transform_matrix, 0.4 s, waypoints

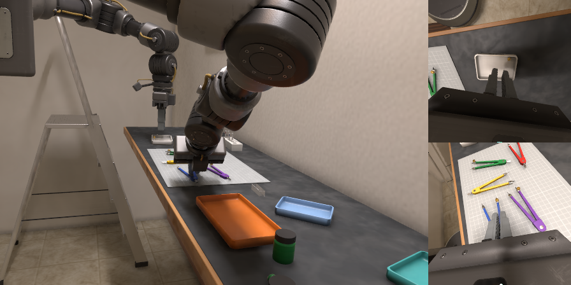R 473 -78 19, 26 70 -67, 94 -34 0, 5. L 535 306 54, 0 0 -100, 51 86 0, 11. Base. Camera 105 -786 257, 50 84 -21, 87 -50 6
right matrix: 0.228 0.939 0.259 0.473 0.629 -0.345 0.697 -0.078 0.743 0.004 -0.669 0.019; gripper: 0.005
left matrix: -0.860 0.511 0.003 0.535 0.511 0.860 -0.004 0.306 -0.005 -0.001 -1.000 0.054; gripper: 0.011
base: 0.000 0.000 0.000

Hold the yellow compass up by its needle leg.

right matrix: 0.235 0.934 0.269 0.473 0.625 -0.357 0.695 -0.078 0.745 0.005 -0.667 0.018; gripper: 0.000
left matrix: -0.934 0.356 0.001 0.537 0.356 0.934 0.004 0.325 0.000 0.004 -1.000 0.045
